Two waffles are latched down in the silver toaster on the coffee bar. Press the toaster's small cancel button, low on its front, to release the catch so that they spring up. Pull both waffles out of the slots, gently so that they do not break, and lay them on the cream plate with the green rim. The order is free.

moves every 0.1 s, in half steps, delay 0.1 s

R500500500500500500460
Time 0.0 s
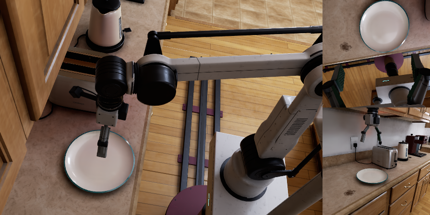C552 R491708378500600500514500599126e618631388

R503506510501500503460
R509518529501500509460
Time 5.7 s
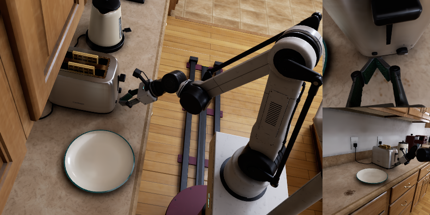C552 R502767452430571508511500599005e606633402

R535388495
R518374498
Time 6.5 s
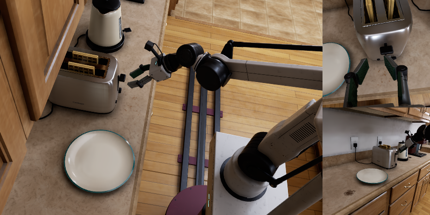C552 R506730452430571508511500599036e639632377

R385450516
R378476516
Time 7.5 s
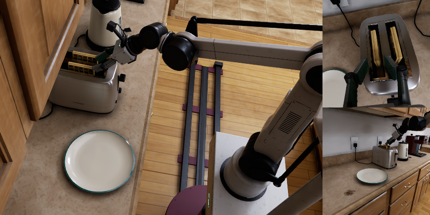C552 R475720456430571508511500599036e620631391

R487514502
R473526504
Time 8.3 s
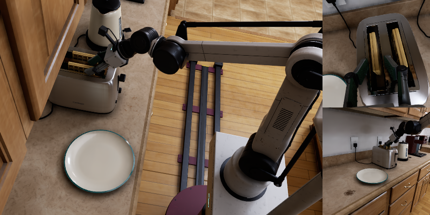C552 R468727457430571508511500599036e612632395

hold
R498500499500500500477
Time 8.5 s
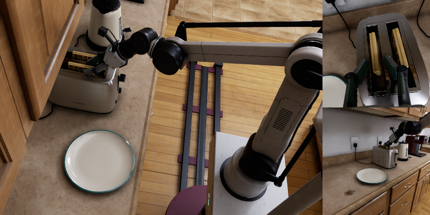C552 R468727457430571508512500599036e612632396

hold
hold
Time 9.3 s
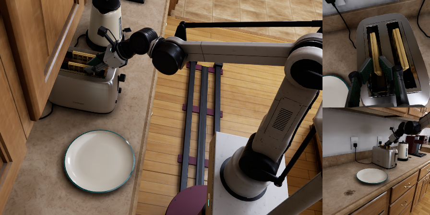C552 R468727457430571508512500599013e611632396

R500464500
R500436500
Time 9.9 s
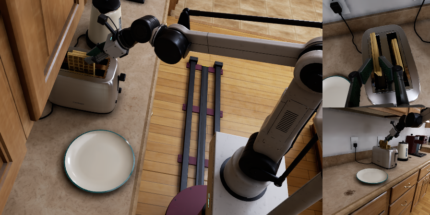C552 R468712456430571508512500599013e617631393

R512436409477510494500
R515470376467514493500
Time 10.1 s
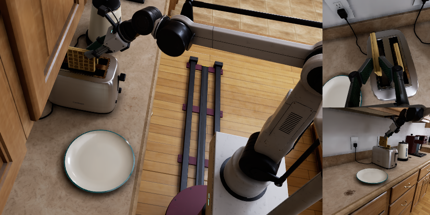C552 R469704453431572507513503599013e620631391

R516490360461516491500
R517498356459518490500
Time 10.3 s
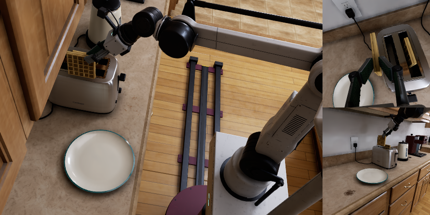C552 R470702442433574503517512598013e624631389

R518500354457518490500
R518502354455516489500
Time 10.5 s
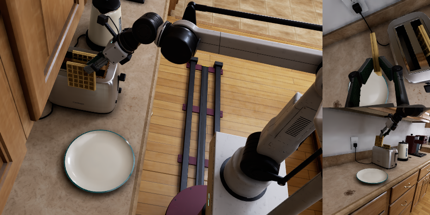C552 R471702431435576498523522595013e628631387

R520504355455516489500
R520508355455516489500
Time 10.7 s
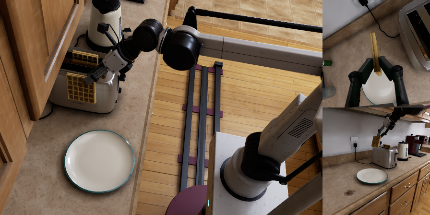C552 R473702419437577492528532590013e631631386

R520514355457516490500
R521530357455516489500
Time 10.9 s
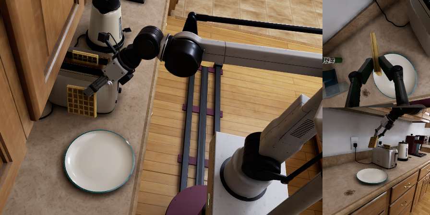C552 R475702408439578486533541585013e634631386

R521546365455516489500
R522572385455516489500
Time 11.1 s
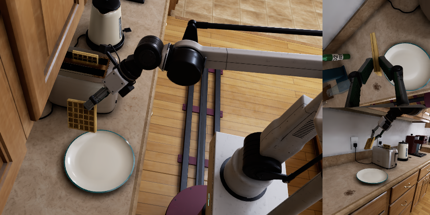C552 R476705397440578480539550578013e636631386

R521596408456516487500
R519618437456516487500
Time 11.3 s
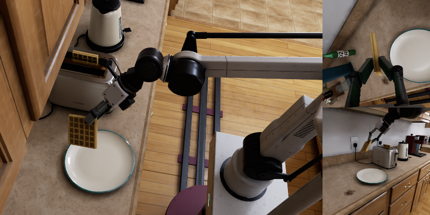C552 R478710387441577474544557569013e637631387

R516630459458516488500
R512630477460516488500
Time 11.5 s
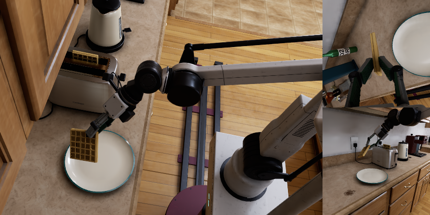C552 R480720382443575467549563560013e635631387

R509622486465514490500
R507602492475510494500
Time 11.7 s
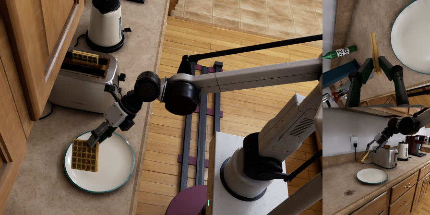C552 R481730381443573462553568550013e629631388

R506578496
R503548499
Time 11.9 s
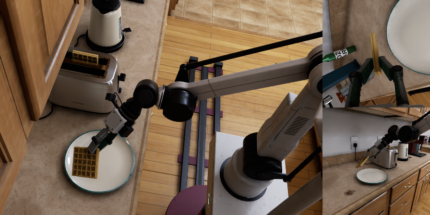C552 R481738380443571458556571544013e623631389

hold
R500508500
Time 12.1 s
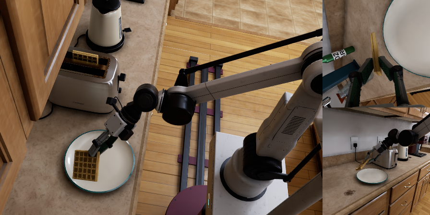C552 R481742380443570457556571543013e619631389

hold
hold
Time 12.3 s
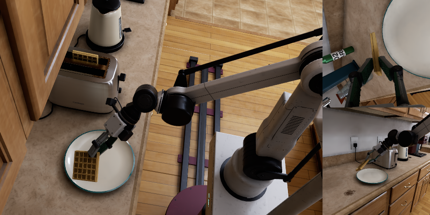C552 R481743380443571457556571543013e618631390

hold
R505532504
R509560510
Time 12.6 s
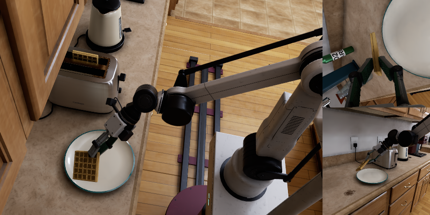C552 R481743380443571457556571543013e618631390

R518578517
R523574520500500500506
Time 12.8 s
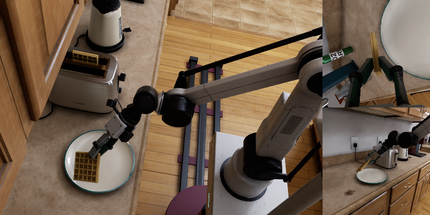C552 R482746380443571457556571543013e615631390

R527562520
R523554518501500498517
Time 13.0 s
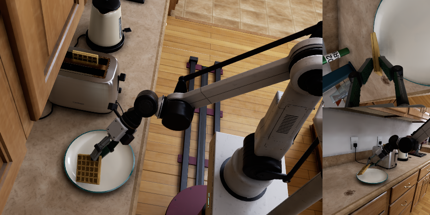C552 R483753382443570457556571543017e610632391

R516548514504500493500
R510544508508500488526
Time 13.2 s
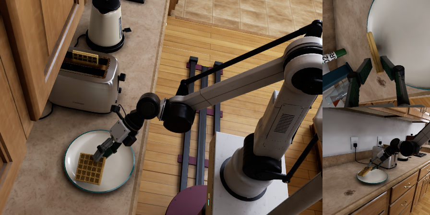C552 R485757383443570457556571542026e607632392

R505540504512500483500
R502538501516500478525
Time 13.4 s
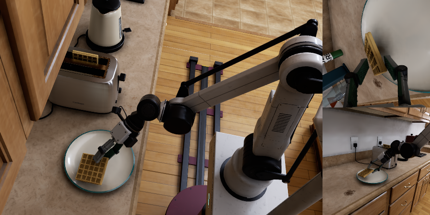C552 R487761384445572458557569544041e605633393

R504534501519500475500
R510530508519500475500
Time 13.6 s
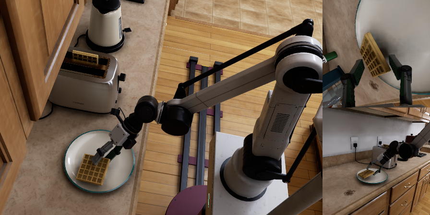C552 R487764384449576461561565546061e603633393

R523518518
R537506527508500490500
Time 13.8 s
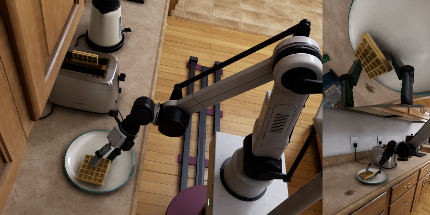C552 R487767384454582465565557549065e601633392

R534500524
R523498514
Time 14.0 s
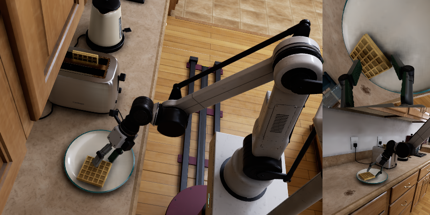C552 R489768386457584468567554551065e602633392

hold
hold
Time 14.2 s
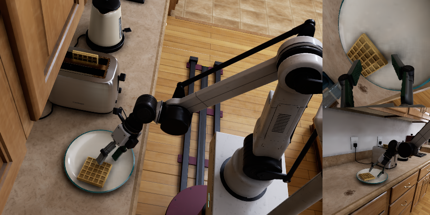C552 R492768388458585468568553551065e604633392

hold
hold
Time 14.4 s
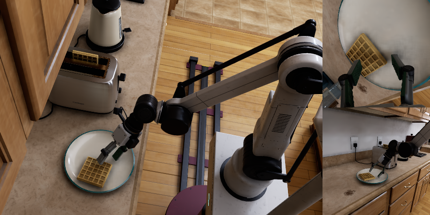C552 R492767388458585468568553551065e605633392

R504482506
R511462512502498501471
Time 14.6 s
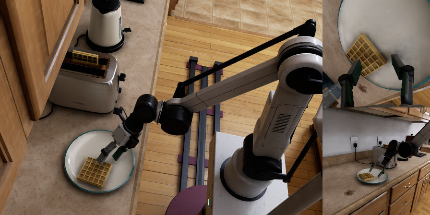C552 R492767388458585468568553551065e605633392

R519434525509494503500
R523416539518488508500
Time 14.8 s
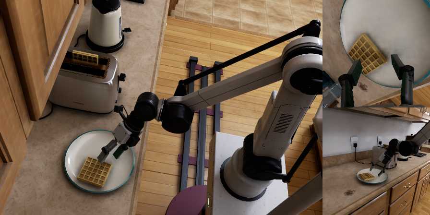C552 R493764389458585468567553552061e607632392

R520406560527484513500
R518400576531480515500
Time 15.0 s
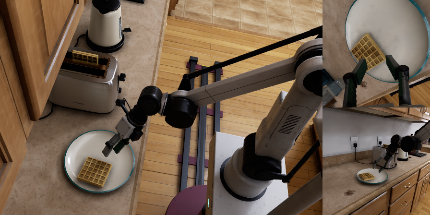C552 R495757393457586471564551557037e615631391

R514400589534480518500
R513400597535478516500
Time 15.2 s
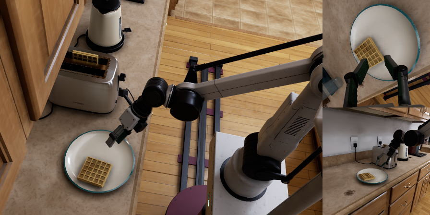C552 R496749399455586476559549564036e624631389

R509404603536478519500
R506408608537478517500
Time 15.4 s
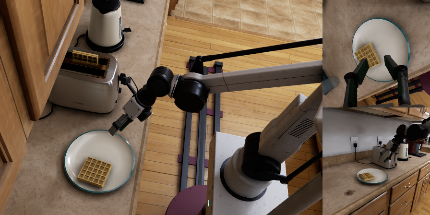C552 R497741406452586481553545572036e632631386

R498414611536478519500
R490422617537478517500
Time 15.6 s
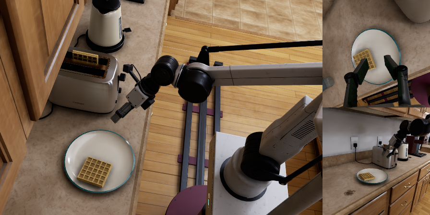C552 R498734415449585486546540579036e637631384

R481432623538478517500
R471444628538480517500
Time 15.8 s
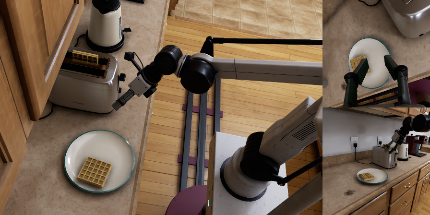C552 R497728424446584491539534586036e639632382

R464456629538480519500
R457466631536480519500
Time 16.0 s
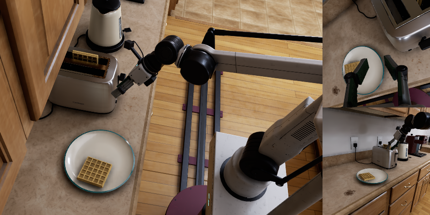C552 R495723434442582496532527591036e638632382

R452472634536478519500
R449478632537478517500
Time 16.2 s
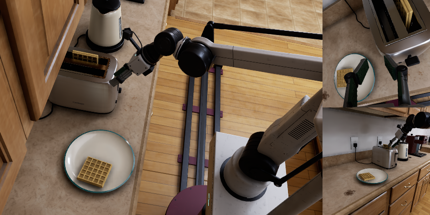C552 R491721444438579500526520595036e634631383

R444488622535480516500
R441498611533482515500
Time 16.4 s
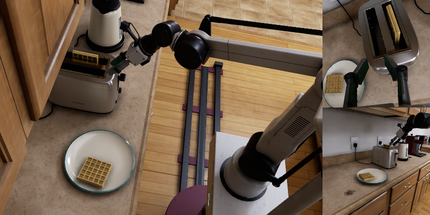C552 R487719454435576504519511598036e629631386

R443506586524488510500
R450510565
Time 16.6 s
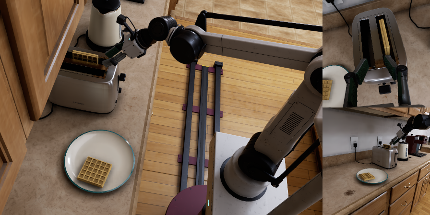C552 R482719463431572506513504599036e623631389

R467508540
R483506519
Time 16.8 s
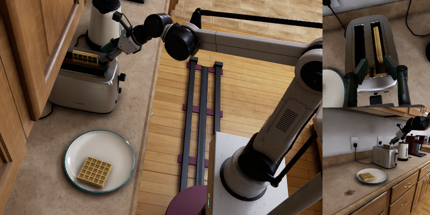C552 R478720468430571508511500599036e618631393

hold
hold
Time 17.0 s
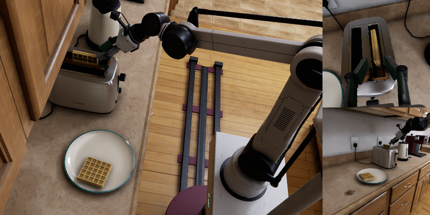C552 R477720470430571508511500599036e616631395

hold
R487514502
R473526504
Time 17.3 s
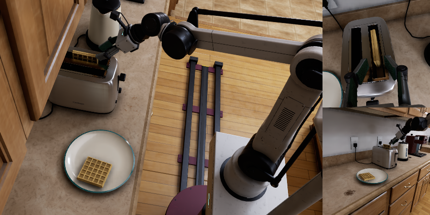C552 R477720470430571508512500599036e616631395

R463536504
R463536504
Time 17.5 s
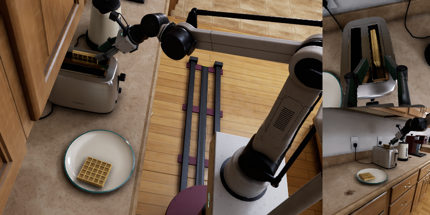C552 R475722470430571508512500599036e614631396

R473528504
R480518502
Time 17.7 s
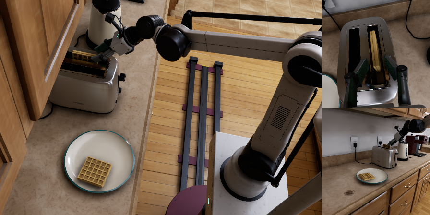C552 R472725470430571508512500599036e611632398

R489510501
hold
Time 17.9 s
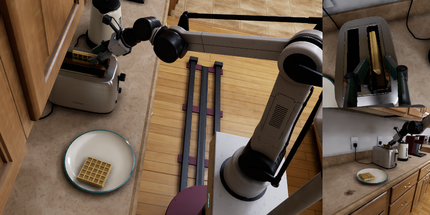C552 R470727470430571508512500599036e608632400

hold
R500500500500500500477
